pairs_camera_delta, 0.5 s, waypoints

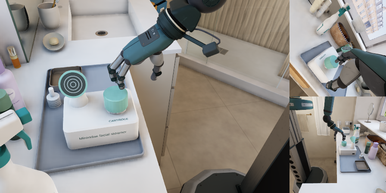R -18 -42 560, -13 56 81, -95 17 -27, 68, tips 15 4 124, 25 85 126, 6 90 125. Base. Camera 1344, 4 -75 -66

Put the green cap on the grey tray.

position x=-40 y=+10 z=-12 rotation rx=-22.0 ry=+16.2 rz=+17.5 grip=+2 thumb thumb_x=+0 thumb_y=+0 thumb_z=+0 index index_x=-1 index_y=+5 index_z=-1 middle middle_x=+0 middle_y=+1 middle_z=+0 | base forward=+0 left=+0 turn_left=+0.0
